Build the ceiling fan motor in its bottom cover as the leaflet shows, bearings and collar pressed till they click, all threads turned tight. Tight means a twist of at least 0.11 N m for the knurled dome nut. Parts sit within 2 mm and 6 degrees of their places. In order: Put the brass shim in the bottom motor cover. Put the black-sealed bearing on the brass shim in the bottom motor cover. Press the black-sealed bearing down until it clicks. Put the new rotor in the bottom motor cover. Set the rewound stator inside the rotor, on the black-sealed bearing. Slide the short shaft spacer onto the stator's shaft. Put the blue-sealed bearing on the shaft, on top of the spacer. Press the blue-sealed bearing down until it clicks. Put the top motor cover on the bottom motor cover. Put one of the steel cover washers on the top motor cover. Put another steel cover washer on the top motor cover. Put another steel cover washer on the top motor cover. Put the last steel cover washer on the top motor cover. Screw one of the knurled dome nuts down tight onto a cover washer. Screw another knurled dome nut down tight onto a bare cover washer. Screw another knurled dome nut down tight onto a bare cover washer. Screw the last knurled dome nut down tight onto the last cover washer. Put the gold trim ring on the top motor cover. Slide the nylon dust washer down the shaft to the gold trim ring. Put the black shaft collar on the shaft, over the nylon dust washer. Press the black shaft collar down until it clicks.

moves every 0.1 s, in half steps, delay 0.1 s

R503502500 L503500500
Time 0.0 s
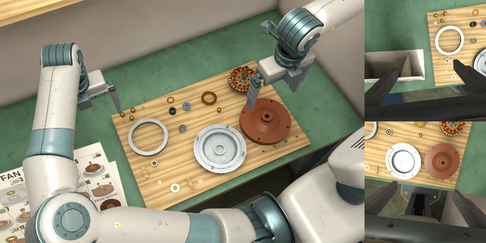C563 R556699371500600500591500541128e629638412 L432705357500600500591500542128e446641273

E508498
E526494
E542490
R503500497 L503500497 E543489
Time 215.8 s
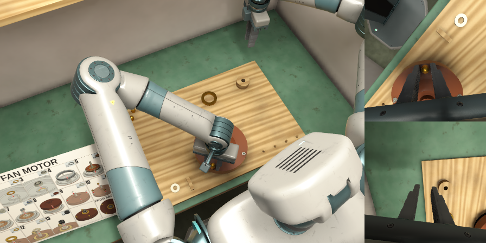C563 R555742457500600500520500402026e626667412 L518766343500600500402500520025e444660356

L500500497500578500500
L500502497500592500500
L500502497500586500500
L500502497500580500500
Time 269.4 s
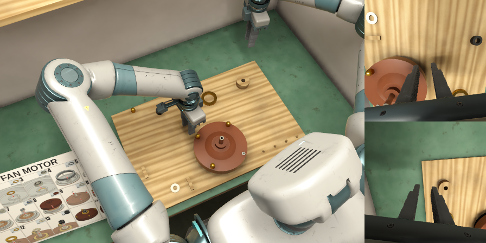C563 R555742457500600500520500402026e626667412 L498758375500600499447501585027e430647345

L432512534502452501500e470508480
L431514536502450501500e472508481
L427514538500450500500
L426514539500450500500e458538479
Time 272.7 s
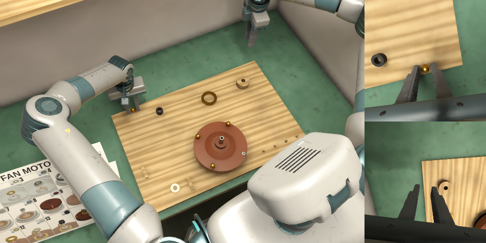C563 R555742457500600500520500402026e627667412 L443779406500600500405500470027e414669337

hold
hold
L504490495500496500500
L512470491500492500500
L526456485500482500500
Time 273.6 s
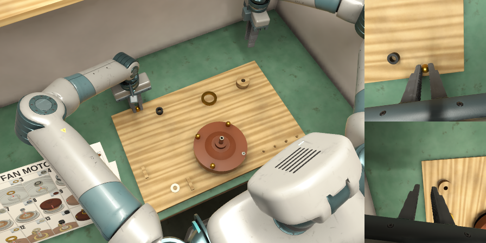C563 R555742457500600500520500402026e627667412 L450771402500600500411500455016e413665336

L604460448500450500500
L609462444498450499500e533454520
L609462444498448499500e539448522
L610462443498448499500
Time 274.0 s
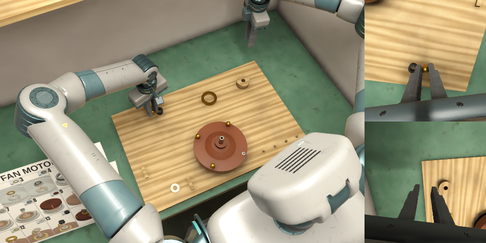C563 R555742457500600500520500402026e627667412 L466764394500600501426500433016e416658337

L609462441498448499500
L610462443500448500500
L608462443500448500500
L609462444500448500500e561452528
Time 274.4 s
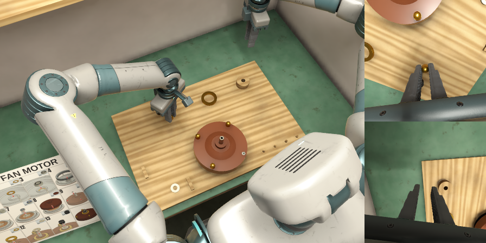C563 R555742457500600500520500402026e626667412 L481759387500600500445500417016e423650341

L609462441498448499500e567452528
L610462443498448499500e574450528
L609462441498448499500
L606466445500450500500
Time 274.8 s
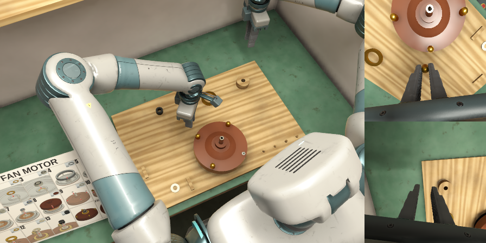C563 R555742457500600500520500402026e626667412 L501752377500600500474500404016e434642346

L604470445500450500500
L605476446500450500500
L608482443500450497500e595464523
L610490443500450497500
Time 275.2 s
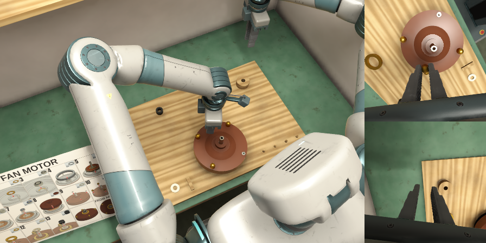C563 R555742457500600500520500402026e626667412 L518747369499600500501500400016e447635350

L608502443498450499500
L604516445500450500500
L600532447500450500500
L585542453501454498500
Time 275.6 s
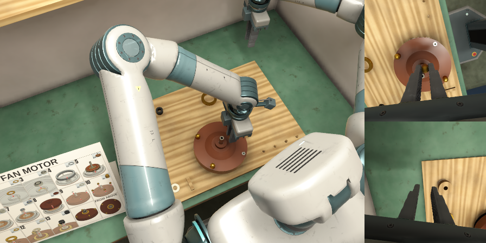C563 R555742457500600500520500402026e626667412 L533747362499600500524500403016e464631354

L565548464501462498500
L540540477501474498500e558514513
L520526487
hold
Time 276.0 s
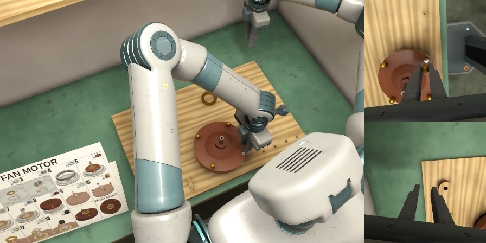C563 R555742457500600500520500402026e626667412 L544753356499600500545500411016e479633357

hold
hold
hold
L500518497e489528512
L497534498e482554521
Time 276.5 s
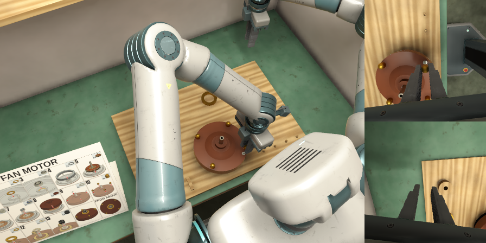C563 R555742457500600500520500402026e626667412 L545755355500600500547500412016e481633357

L497544498e478568526
L497540498e480564523
L500534497e484554518
L500528497e485546514
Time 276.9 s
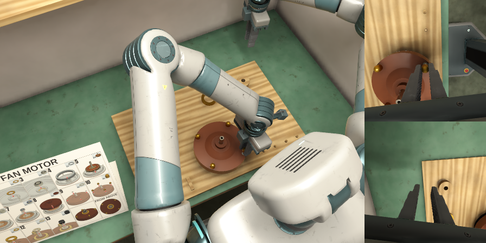C563 R555742458500600500520500402026e626667412 L545761355500600500547500412016e478641361

L500524497
L498520499
L498514499
hold
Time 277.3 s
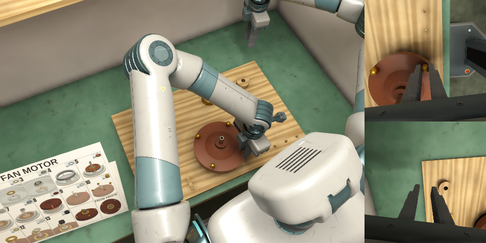C563 R555742457500600500520500402026e626667412 L545764355500600500547500412016e477648363

L500504497
hold
hold
L500504497500546500500
L500504497500592500500
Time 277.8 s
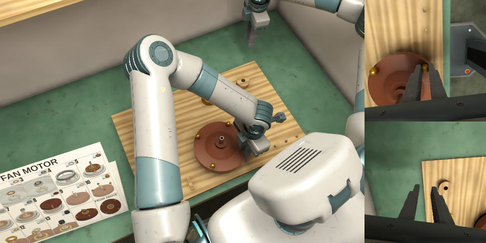C563 R555742457500600500520500402026e626667412 L545765355500600500547500412016e477648363

L500504497500632500500
L500504497500648500500e496508502
L501504496500654500500
L501504496499654502500
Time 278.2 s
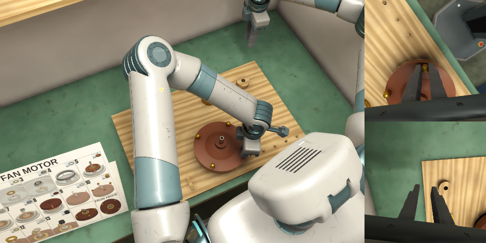C563 R555742457500600500520500402026e626667412 L545765355500600500483500402016e476649363

L501504496499654502500e499506502
L499504494499656502500
L499504494498656499500
L499504494497656500500e494504501
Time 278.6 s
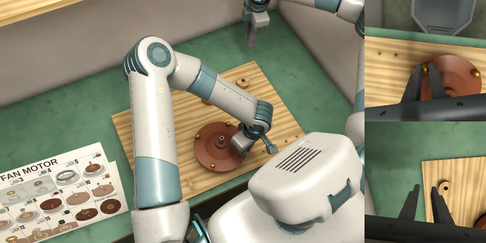C563 R555742457500600500520500402026e626667412 L545765356500600501415500447016e476650363

L499504494497656500500
L499504494499656502500
L499504494500656500500e499506502
L499504494500656500500
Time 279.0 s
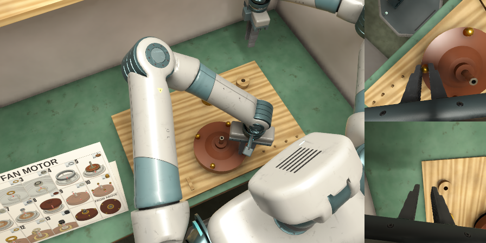C563 R555742457500600500520500402026e626667412 L545765356500600500404500527016e475651363

L498504493499656502500
L498504493499648502500e499504502
L496504495499610502500
hold
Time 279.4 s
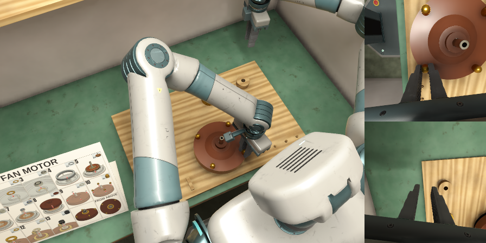C563 R555742457500600500520500402026e626667412 L545765355500600500454500589016e475651363

hold
L496504495500510500500
hold
hold
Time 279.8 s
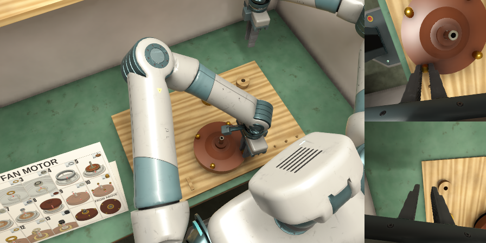C563 R555742457500600500520500402026e626667412 L545765355500600500471500596016e475651363

L500500497500500500500
hold
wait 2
L498502496500456500510
L496504495500412500509
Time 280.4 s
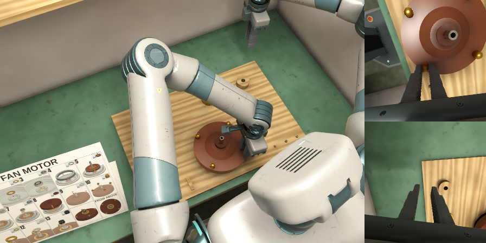C563 R555742457500600500520500402026e626667412 L545765355500600500471500596016e475652363

L496504495500376500500e503498500
L498502496500360500500
L500500497500356500500
L500500497500354500500e503500500
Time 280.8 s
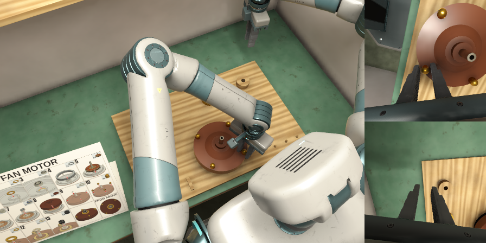C563 R555742457500600500520500402026e626667412 L545765355500600500420500560025e475651363

L500502497500354500500
L498502499500354500500e506498499
L500502497500352500500
L500500497500352500500
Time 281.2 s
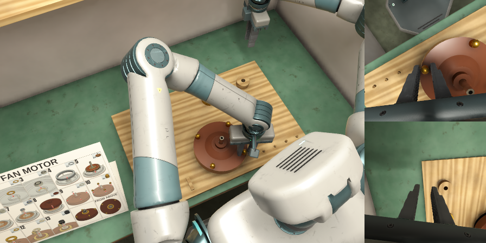C563 R555742457500600500520500402026e626667412 L545765355500600500401500485025e475651363

L500500497500352500500e504496498
L500500497500354500500
L498502499500354500500
L500502497500354500500e506496499
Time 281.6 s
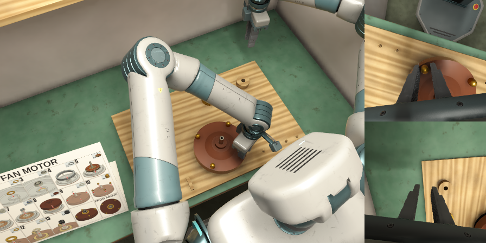C563 R555742457500600500520500402026e626667412 L545765355500600500442500418025e475651363

L498502499500354500500
L500500497500354500500
L498500499500354500500e501494498
L500500497500352500500
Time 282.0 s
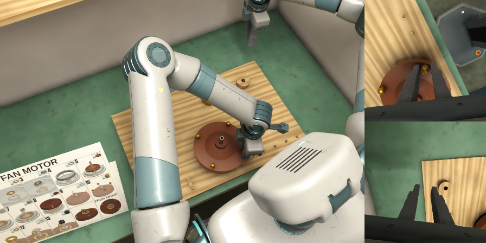C563 R555742457500600500520500402026e626667412 L545765355500600500518500402025e476650363

L497502498500352500500
L498502496499354502500e506496499
L498502499500354500500
L500500497500354500500
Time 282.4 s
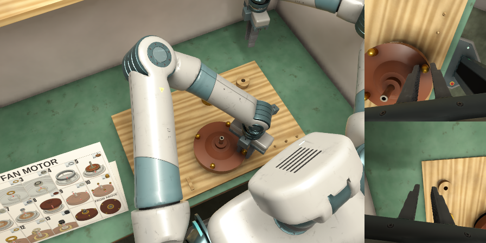C563 R555742457500600500520500402026e626667412 L545765355500600500583500444025e476649363

L500500497500352500500
L500500497500368500500e503494500
L500502497500444500500
L500502497500532500475
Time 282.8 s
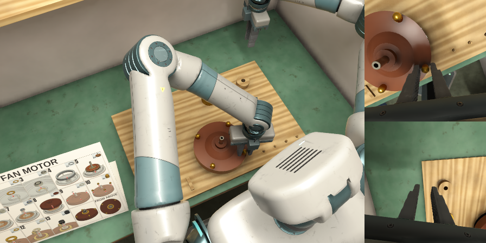C563 R555742457500600500520500402026e626667412 L545765355500600500599500516025e477649363

L500502497500604500500
L498502496500638500500e497506500
L498502496500650500500
L500502497500652500500
